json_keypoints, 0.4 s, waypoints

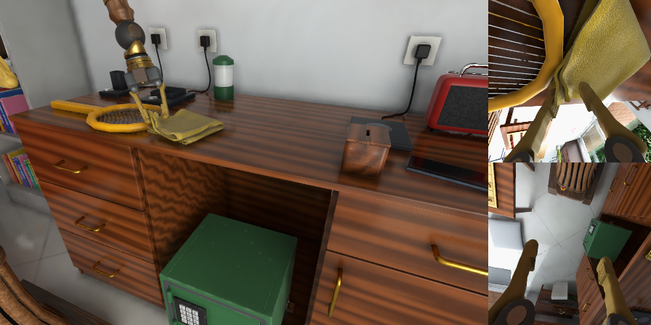R 428 43 977, 0 0 -100, 0 100 0, 100. L 341 461 806, 36 -16 -92, 81 54 22, 31. Camera 821 -99 1043, -32 82 -48, 93 37 1
{"right": {"points": [428.1, 43.6, 1096.6, 428.0, -16.7, 976.7, 427.9, 103.3, 976.5]}, "left": {"points": [298.2, 480.5, 916.6, 361.8, 474.9, 811.8, 320.3, 447.2, 800.6]}}

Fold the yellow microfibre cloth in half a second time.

{"right": {"points": [428.3, 42.9, 1096.3, 428.3, -17.2, 976.4, 428.2, 102.8, 976.3]}, "left": {"points": [346.3, 482.0, 957.9, 401.2, 498.2, 844.1, 331.9, 448.9, 835.8]}}
